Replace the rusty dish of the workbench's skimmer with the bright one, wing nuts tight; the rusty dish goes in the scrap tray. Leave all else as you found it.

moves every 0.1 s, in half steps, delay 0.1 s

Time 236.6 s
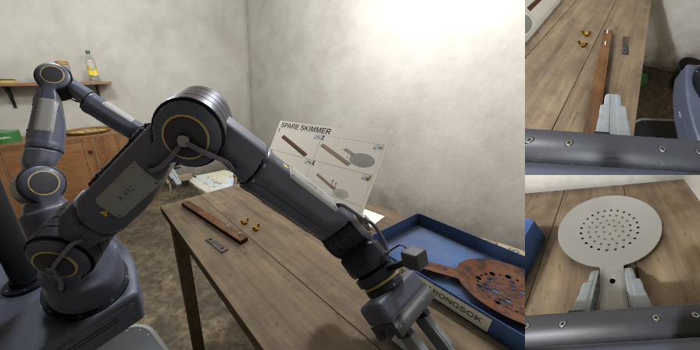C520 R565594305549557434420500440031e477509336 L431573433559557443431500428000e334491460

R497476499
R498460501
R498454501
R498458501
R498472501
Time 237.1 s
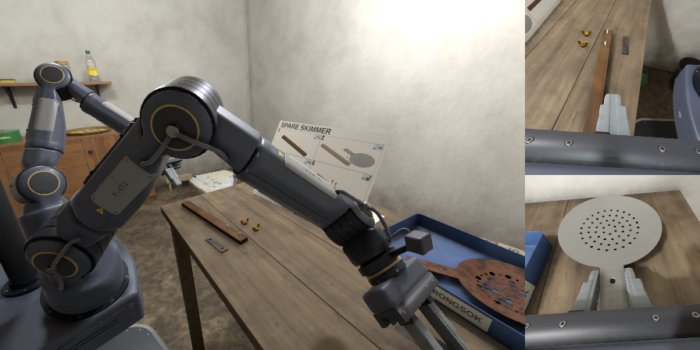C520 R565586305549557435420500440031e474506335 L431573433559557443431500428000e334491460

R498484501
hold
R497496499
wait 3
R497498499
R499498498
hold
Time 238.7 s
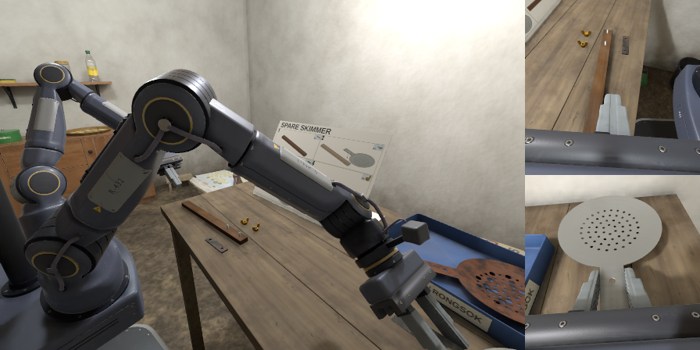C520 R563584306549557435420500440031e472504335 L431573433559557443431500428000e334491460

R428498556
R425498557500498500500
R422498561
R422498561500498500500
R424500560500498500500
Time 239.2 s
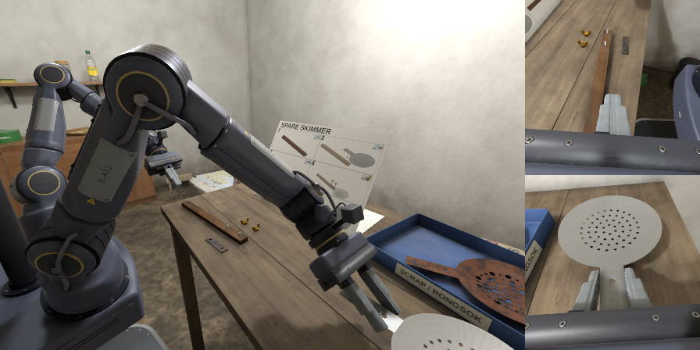C520 R546583320551557436422500438031e463496337 L431573433559557443431500428000e334491460

R423500558500498500500
R422500561500498500500
R422500561500498500500
R423498558500498500500
R423498558500498500500
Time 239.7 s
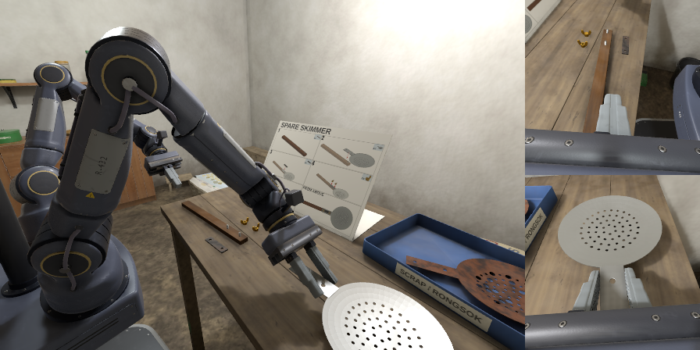C520 R526584337552557437423500436031e457491339 L431573433559557443431500428000e334491460

R422500561500498500500
R422500561498498501500
R422500561498498501500e504502520
R421500563501498502500e508504523
R422502561501498502500
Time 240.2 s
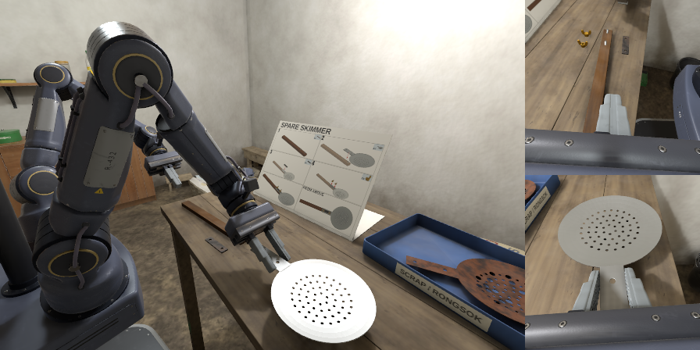C520 R506584353554557438425500434031e455489343 L431573433559557443431500428000e334491460

R424500560500498500500
R422500561500498500500
R422500561500498500500
R422502561
R424502560498498501500
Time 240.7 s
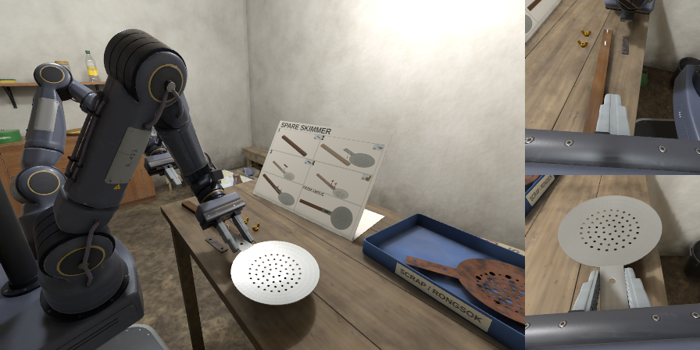C520 R486584369555558440426500432031e457491354 L431573433559557443431500428000e334491460

R427500557501498502500
R431500552501498502500
R449500538
R468500523
R484500509500500500500
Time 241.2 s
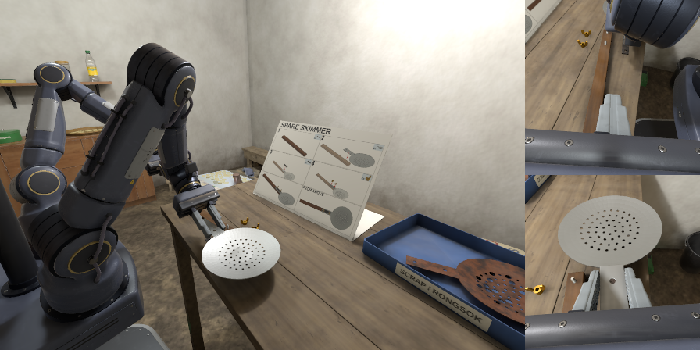C520 R469584383556558441428500431031e456493368 L431573434559557443431500428000e334491460

hold
hold
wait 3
R502500499
hold
R499500498
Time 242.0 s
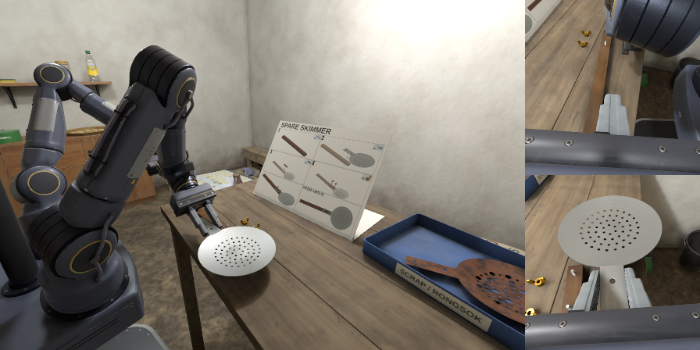C520 R467584384556558441428500431031e456494370 L431573433559557443431500428000e334491460

hold
hold
R509500500
R519500504
R535502511
R548504514500498500500
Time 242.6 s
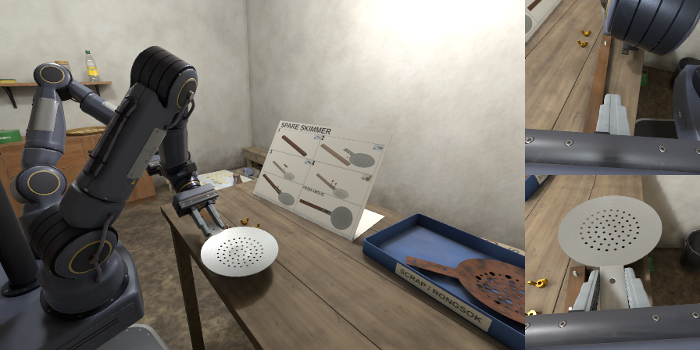C520 R469585385556558441428500431031e457494370 L431573433559557443431500428000e334491460

R555504515
R552504514
R545508513e521516502
R533514510
R517516503
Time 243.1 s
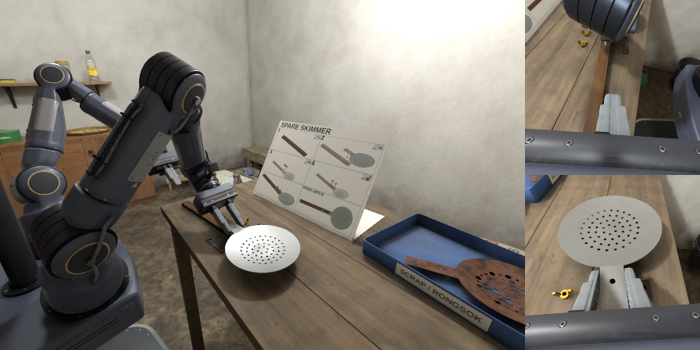C520 R482587389556558441428499431031e461497369 L431573433559557443431500428000e334491460

R504516500
R499510498
hold
hold
hold
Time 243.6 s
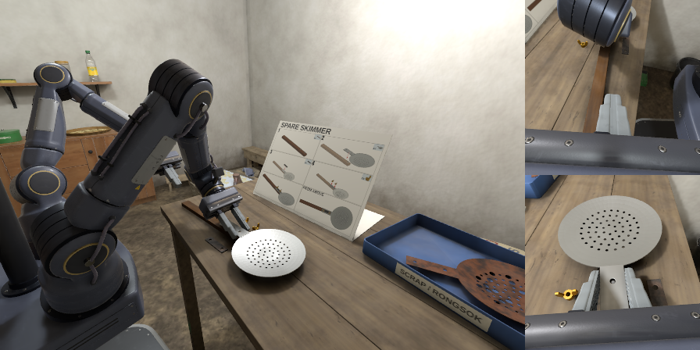C520 R485590389557558441428499430031e463499371 L431573433559557443431500428000e334491460

R497500499
R497506499501500497500
R499510498
R499510498
R499510498
R500510500
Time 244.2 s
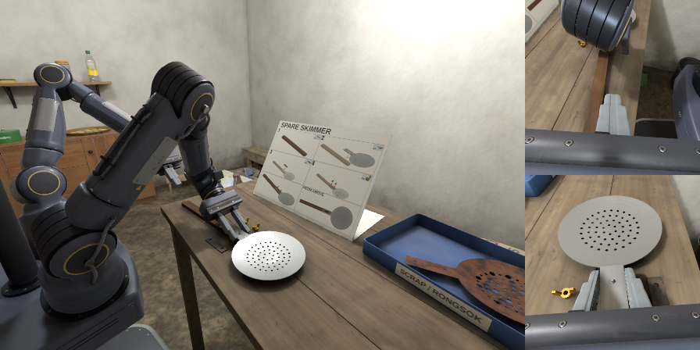C520 R485592389557558442428500430031e463500372 L431573433559557443431500428000e334491460

R500506500
hold
R497500499
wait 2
R499500498501500502515
hold
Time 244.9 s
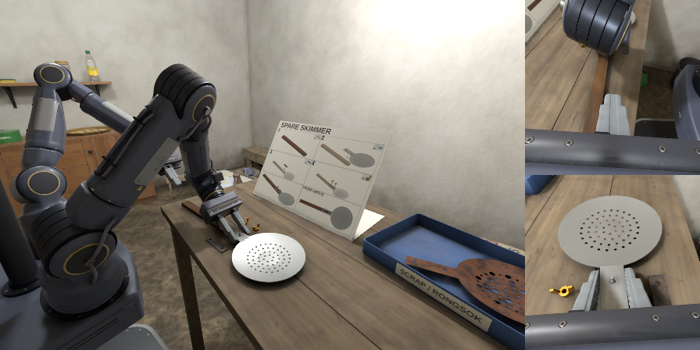C520 R485593389557558442428500430031e464501373 L431573433559557443431500428000e334491460

R499498498
hold
hold
hold
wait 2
R497486499
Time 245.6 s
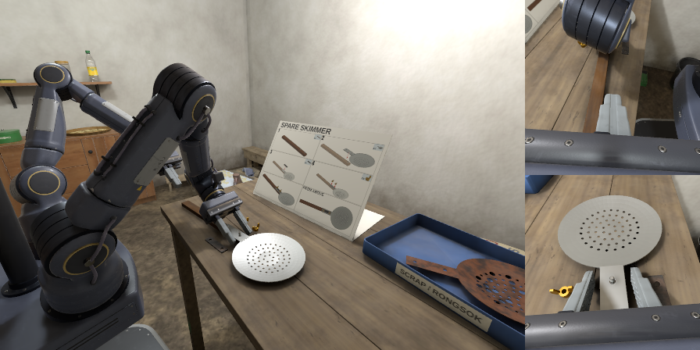C520 R485593389557558442428500430046e464501373 L431573433559557443431500428000e334491460

R497470499500500500486
R487454499503500501500
R470450496507500506500
R438464493515500513500
R414486492520500520500
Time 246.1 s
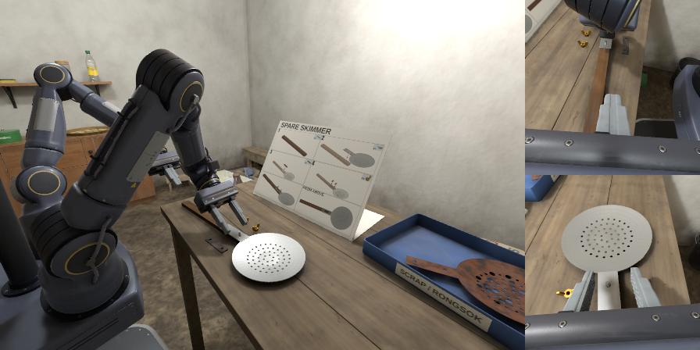C520 R480584389555562444428501430041e460495367 L431573433559557443431500428000e334491460

R422500493517500519500
R443502495513500514500
R471502498
hold
R499500498501500502500
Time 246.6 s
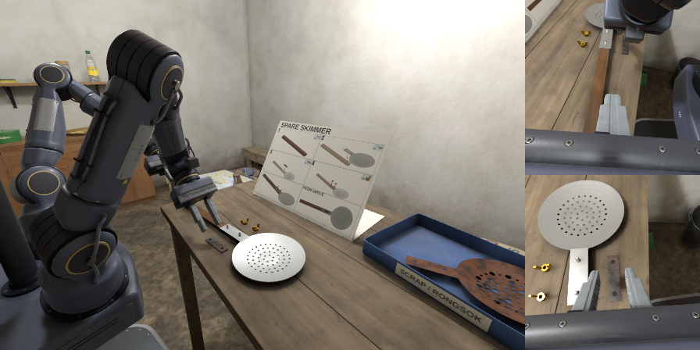C520 R466584388548574452429501430032e454490359 L431573433559557443431500428000e334491460

hold
hold
R504510494500500500497
R509522490
R512536484
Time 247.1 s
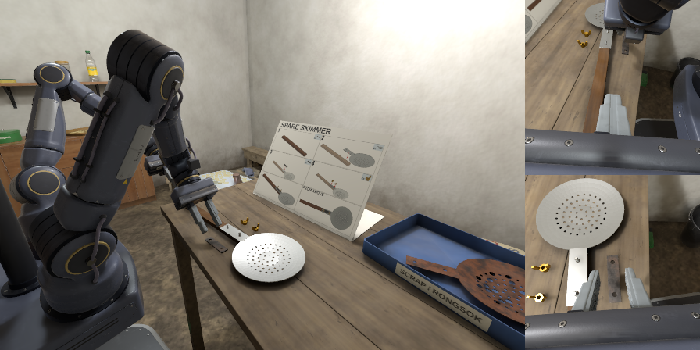C520 R466585387547574452429500430032e454490359 L431573433559557443431500428000e334491460

R514542483500502500500
R509536490
R502524495
R499514498
R499506498
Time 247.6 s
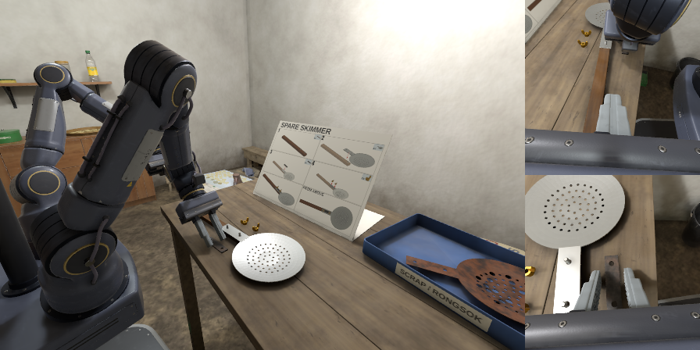C520 R469594385547574452428500430029e458493362 L431573433559557443431500428000e334491460

hold
hold
R499500498500500500480
hold
hold
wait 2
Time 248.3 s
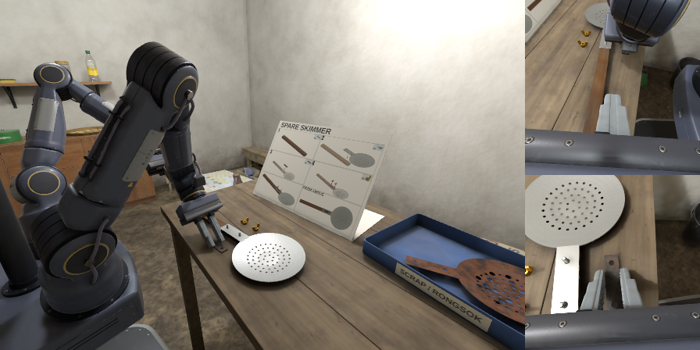C520 R469595385547574452428500430019e458493363 L431573433559557443431500428000e334491460

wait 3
R498486501
R498474501
R495458504
R490450513
R483462525e495496498
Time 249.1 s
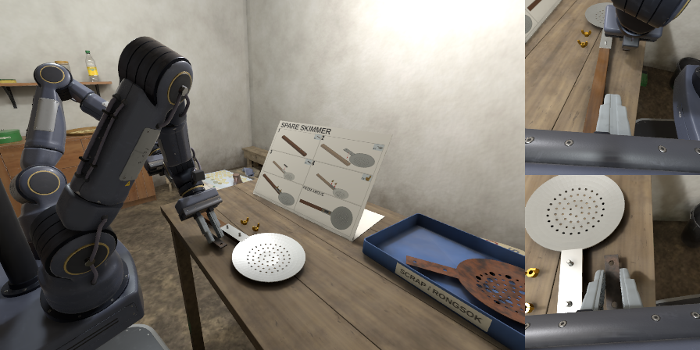C520 R468590385547574452428500430019e456491360 L431573433559557443431500428000e334491460

R479480531
R486494522
hold
hold
hold
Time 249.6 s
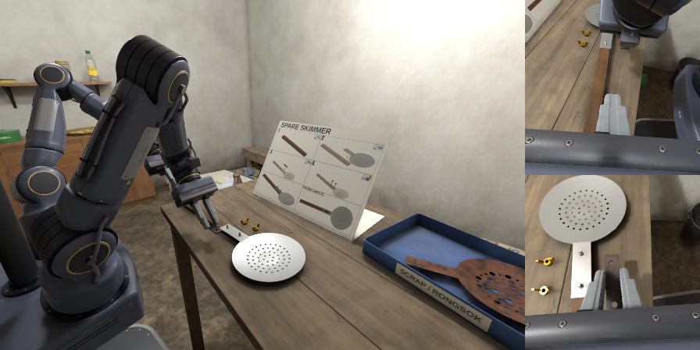C520 R465585391547574452428500430019e455491362 L431573434559557443431500428000e334491460

R512498501
R527498506
R543498509502498499500
R553498511
R553500511
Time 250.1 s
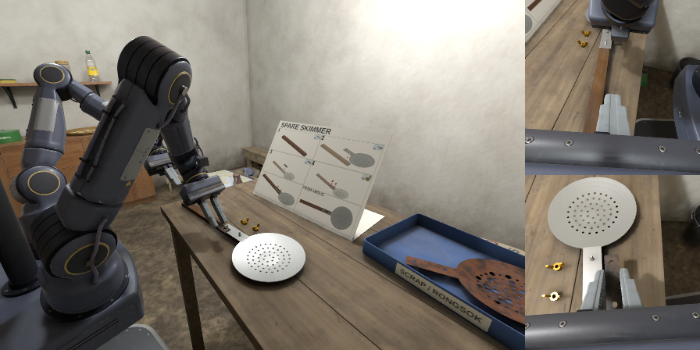C520 R472584392547574453429500430019e456492361 L431573433559557443431500428000e334491460

R543506509
R525514507
R507518501
R500512500500498500500
hold
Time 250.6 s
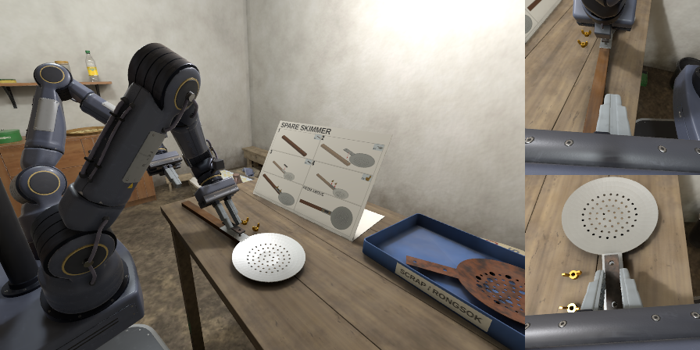C520 R480588394547574453429500430019e459494362 L431573433559557443431500428000e334491460

hold
hold
R497502499
R497506499
R499508498
R499510498
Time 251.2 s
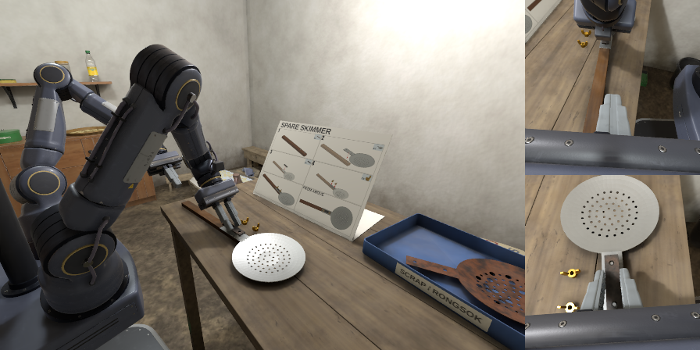C520 R480589394547574453429500429019e460494363 L431573433559557443431500428000e334491460

R499510498
R499508498
R499504498
hold
hold
R497500499500500500513
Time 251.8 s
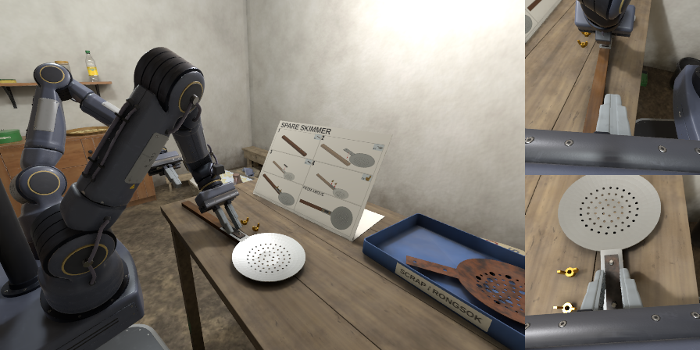C520 R480591394548574453429500429019e461495364 L431573433559557443431500428000e334491460

R497498499
hold
R499498498
hold
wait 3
R499486498 L508504494
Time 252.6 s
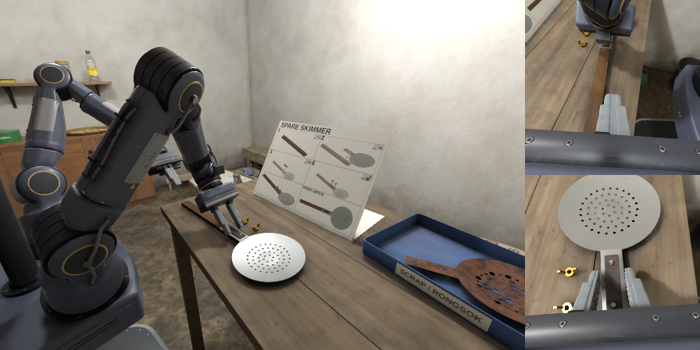C520 R480591394548574453429500429032e461495364 L431573433559557443431500428000e334491460

R500472500503502501508 L521510488
R501462506507502506500 L541520480500498500500
R504462514512502512500 L558528472
R508476529527504525500 L568532466500498500500
R513496544541508539500 L567532468500498500500
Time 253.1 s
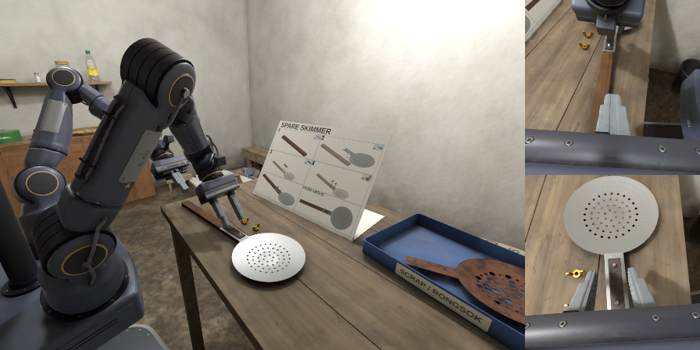C520 R480584396544578456429501430040e458492358 L439577430560557444431500427000e342494464

R514506551547508543500 L550524476500496500500
R512506552547508543500 L530514484
R509504546542506536500 L514504492
R510502537533504529500 L504500498
R505500526521502519500
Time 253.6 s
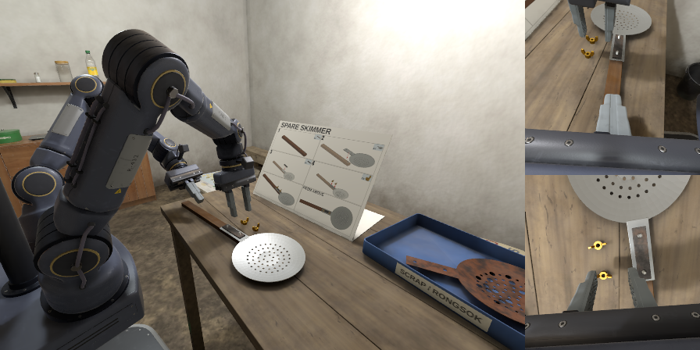C520 R484585408510599489424501435040e459492347 L450582424560557445433500426000e355500468

R503500516514502511500
R500500504507502506500
hold
R497498499
hold
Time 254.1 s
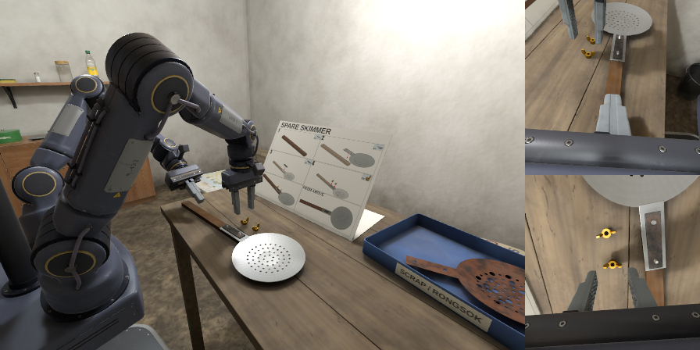C520 R485585412500600500422500437040e461493345 L450582424561557445433500426000e355500468

hold
hold
hold
R496498500
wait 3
R499512498e512508501 L497510499
R500528500 L497522499
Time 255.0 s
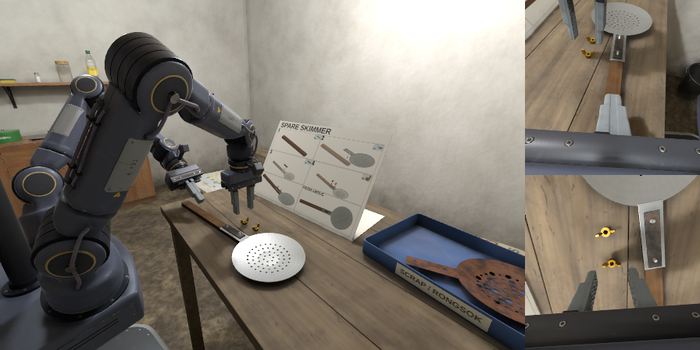C520 R484585412500600500423500437040e461493345 L450582424561557445433500426000e355500468

R500538500 L498534501
R497540499 L498538501e510536533
R499532498 L497532499e508532529
R497522499500500500482 L497518499e505520517
R497512499 L497512499e504512509
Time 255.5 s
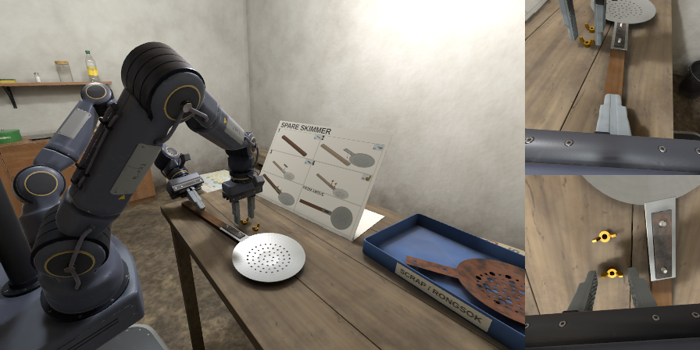C520 R485594412500600500423500437040e465496347 L450591424561557445433500426000e357506474

L497514499e506512508
R500500500 L498520501e508512508
L498522501e510512507
L496524502e509510505
R500500500499500498492 Le510508502
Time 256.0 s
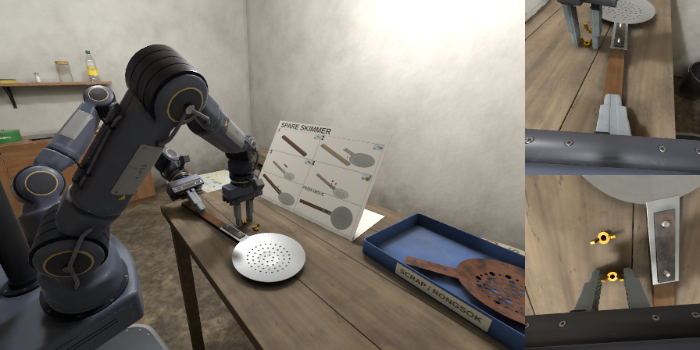C520 R484595412500600500423500437029e466497347 L450591424561556444432500426000e357509476

hold
hold
R499490498
R499476498
R497458497501498502500
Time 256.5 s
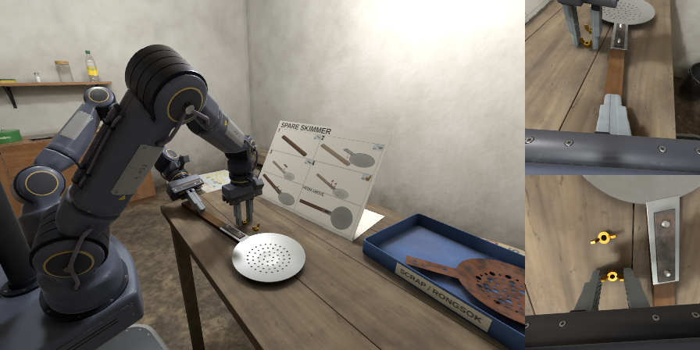C520 R485595412500600500423500437028e465497347 L450591424562555444432500426000e357509477

R492448492500492500500
R480456478500474500500
R465468465500456500500
R456482456500444500500
R457490458500446500500
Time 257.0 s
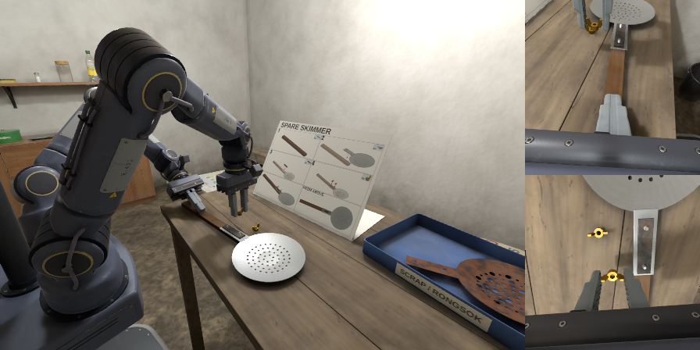C520 R480585408500600500435500424028e458492341 L450591424562555444432500426000e357509477

R466494467500458500500
R480496478498474501500
R491498489498486501500
hold
hold
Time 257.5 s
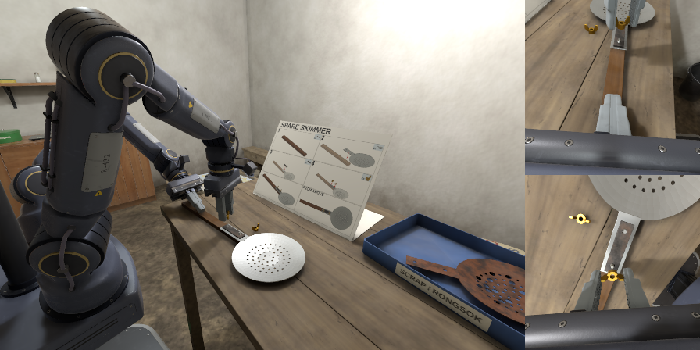C520 R473583400500600500463500407028e451488335 L450591424562555444432500426000e357509477

hold
hold
R500500500
hold
R502500499
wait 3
R498508501
R498518501
R498524501
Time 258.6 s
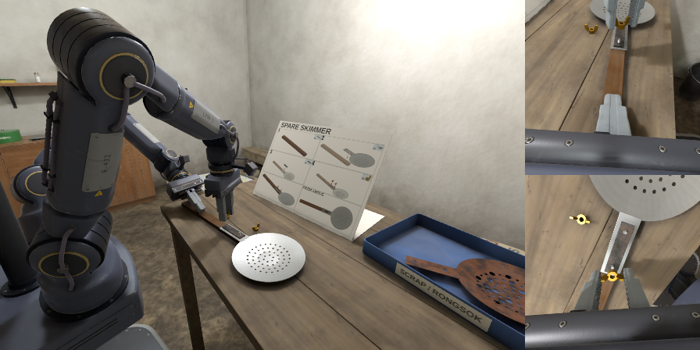C520 R473584401500600500463500407028e452488335 L450591424562555444432500426000e357509477

R500524500
R500520500
R500512500503508501500
R500504500502544499500
R500500500500584500500
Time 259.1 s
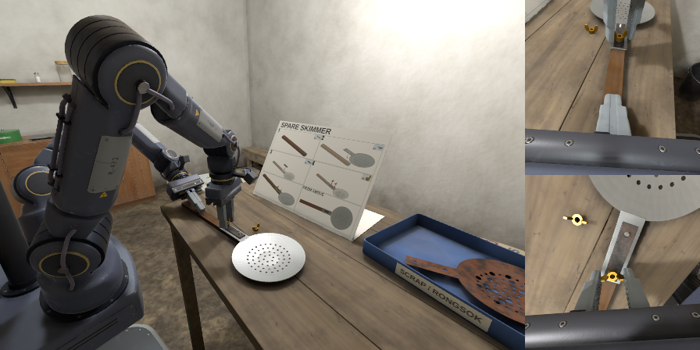C520 R473590401500600500462500408028e455490337 L450591424562555444433500426000e357509476

R500500500500606500500
R500500500500610500500
R500500500501610502500
R500500500501600502500
R500500500500566500500
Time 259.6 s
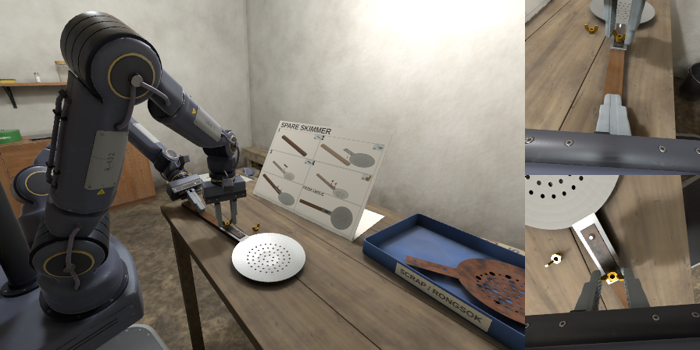C520 R473590401500600500404500471028e452488339 L450591424562555444432500426000e357509476

R499500498500524500500
hold
hold
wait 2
R499500498498500501512
hold
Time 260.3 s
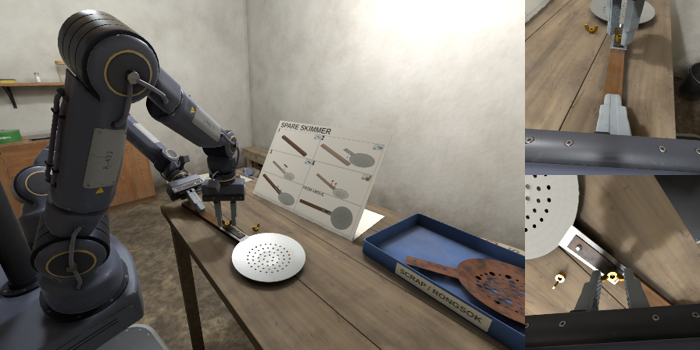C520 R473590401500600501400500501028e451488339 L450591424562555444433500426000e357509476

hold
hold
R500498500
hold
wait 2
R497500484
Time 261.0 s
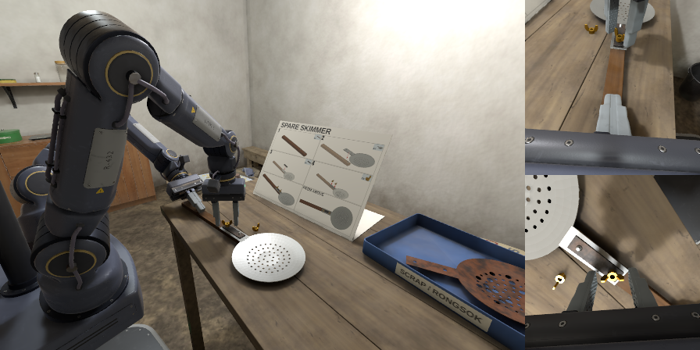C520 R473589401500600500400500501040e452488339 L450591424562555444432500426000e357509476

R493500468502500499500
R480500470
R469500483
R463500495
R461500500
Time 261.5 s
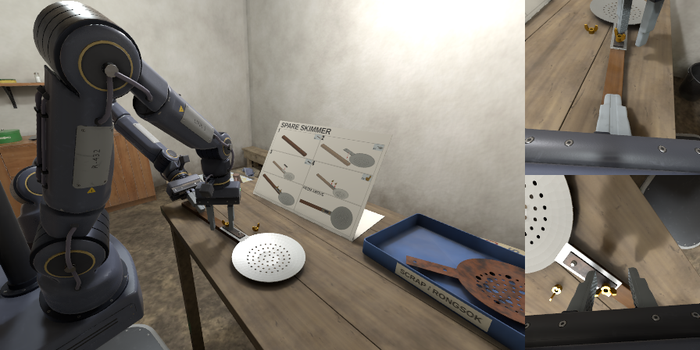C520 R470590396500600501400500501040e447486336 L450591424562555444432500426000e357509476

R468500507
R480500515
R490500522
R498500529
R501500537e532514523
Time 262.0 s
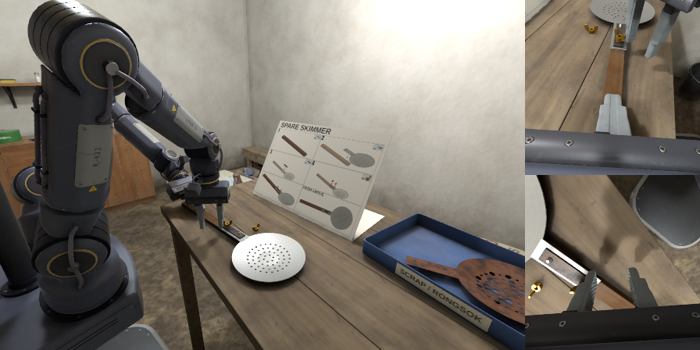C520 R463590398500600501400500501041e447485337 L450591424562555444433500426000e357509476

R505500541
R510500528
R517500514
R528500503
R534500498
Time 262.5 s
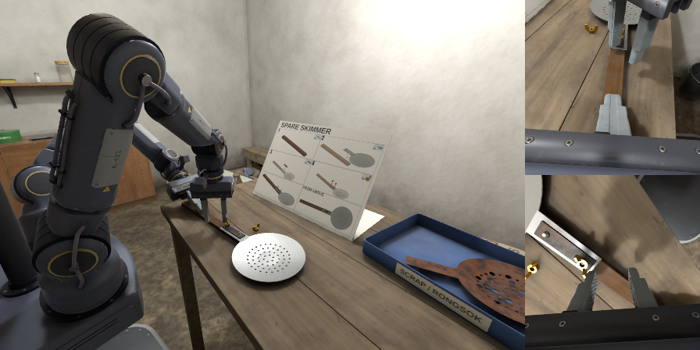C520 R465590406500600500400500501040e453488342 L450591424562555444433500426000e357509476

R531500491
R519500483
R509498476
R502500471
R496500462
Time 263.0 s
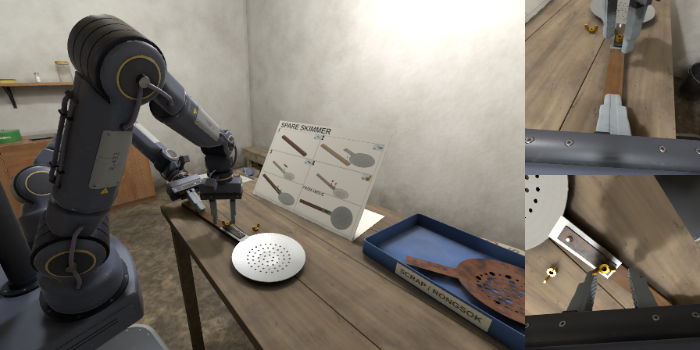C520 R471590403500600501400500501040e453488340 L450591424562555444433500426000e357509477

R493500459
R489500470
R485500485
R472500495
R464498503
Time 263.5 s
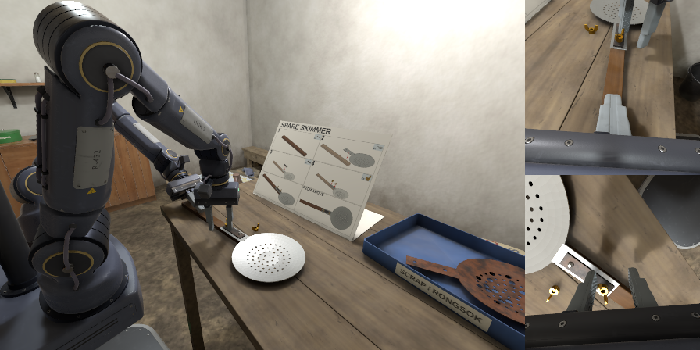C520 R469590395500600501400500501041e447486335 L450591424562555444432500426000e357509477

R469498509
R480500515
R490502522
R498500529
R501500537
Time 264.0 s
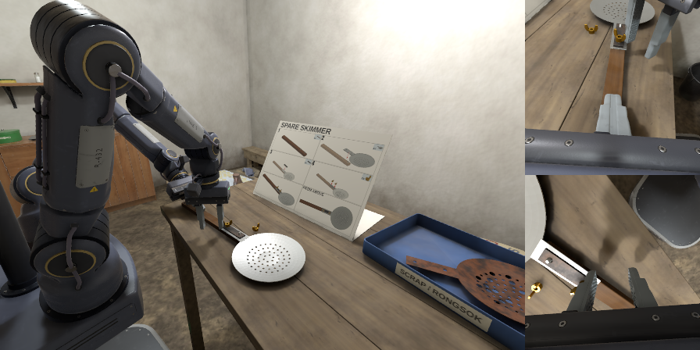C520 R463590398500600500400500501040e447486336 L450591424562555444433500426000e357509476

R504500540
R508500529
R517500514
R528498505
R534500498
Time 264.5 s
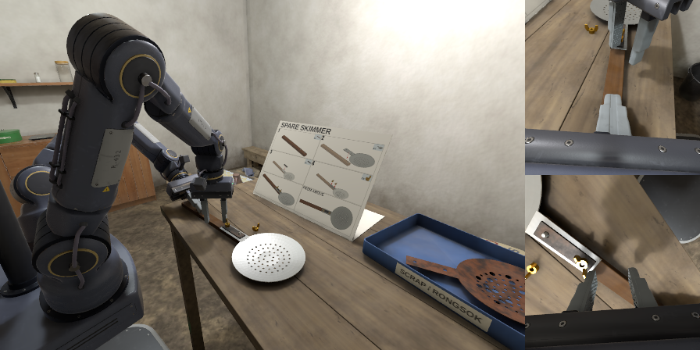C520 R465590406500600500400500501040e453488342 L450591424562555444433500426000e357509476

R531500491
R519500483
R509500476
R503500472
R500500480
